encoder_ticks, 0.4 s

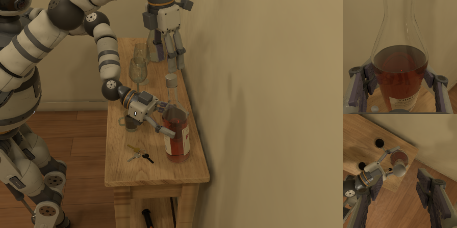R joints 149 -14 -68 39 59 -109 128, 492 -255 355, 16 -1 -99, 46 -89 8, 63. L joints 118 -18 61 74 -164 -50 112, 531 -258 137, 82 -53 -20, -55 -83 -7, 74. Torso joints 416. Camera 379 -1049 780, 13 79 -60, 99 -12 6
3745,1888,1269,2495,2715,810,3508,63,3388,1838,2741,2888,180,1485,3319,74,416

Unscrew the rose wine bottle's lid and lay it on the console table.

3745,1879,1269,2516,2714,819,3498,60,3389,1835,2740,2885,185,1486,3316,58,416
